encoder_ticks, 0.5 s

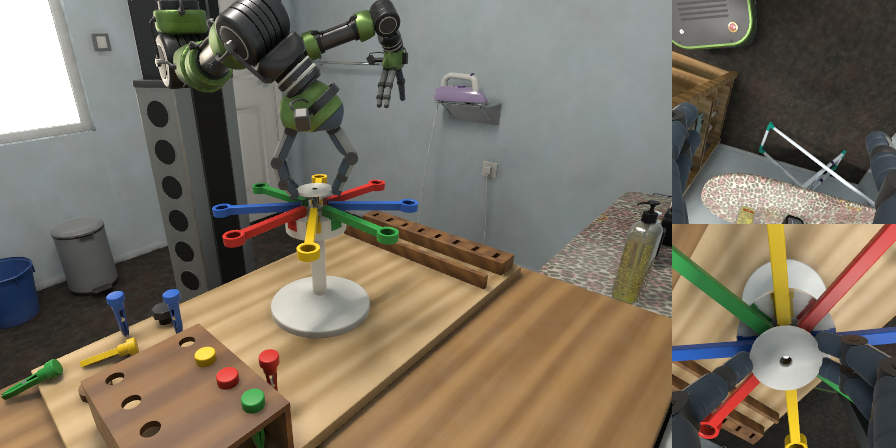R joints 36 -11 116 33 -81 126, 398 -376 237, 0 0 -100, -94 -35 0, 47, tips 0 -32 145, 12 32 146, -12 33 147. L joints 21 -19 126 -33 -85 -125, 330 382 260, 0 0 -100, 17 99 0, 126, tips 0 75 145, 12 -74 147, -12 -74 147. Torso joints 842. Base. Camera 655 -944 449, -34 85 -41, 93 36 -3
2454,1926,3365,2420,1123,3479,47,0,-32,145,12,32,146,-12,33,147,2290,1835,3485,1668,1080,629,126,0,75,145,12,-74,147,-12,-74,147,842,0,0,2048

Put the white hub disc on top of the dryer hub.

2500,1894,3352,2503,1177,3399,32,0,-22,143,12,23,145,-12,23,145,2290,1835,3485,1668,1080,629,126,0,75,145,12,-74,147,-12,-74,147,842,0,0,2048
